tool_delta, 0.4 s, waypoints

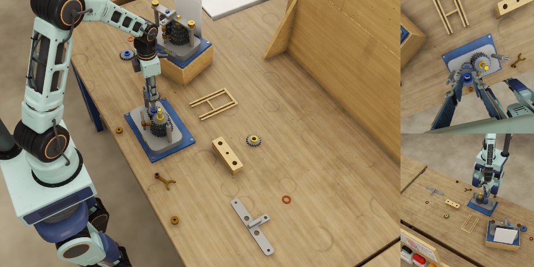R -171 1104 973, -1 100 -1, 37 0 -93, 26. Base. Camera 1301, 0 81 58, 100 0 0

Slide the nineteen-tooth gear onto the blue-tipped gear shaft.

R499499527500500500474 B500500500
